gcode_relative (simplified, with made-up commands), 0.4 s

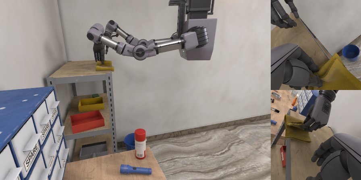R 697 -98 1402, 8 3 -100, 26 96 5, 32, tips 15 23 125, 23 70 125, 5 71 125, -13 70 122, -33 71 109. L 662 98 1350, -5 16 -99, -30 94 17, 0, tips 14 -41 126, 21 -57 127, 5 -55 127, -11 -45 121, -28 -49 110. Base. Camera 325 1169 1492, 9 -95 -31, -100 -9 -2

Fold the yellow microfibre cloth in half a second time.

T2 G91 G1 X1.1 Y-2.9 Z-4.0 A0.2 B0.1 C0.0 S0.0
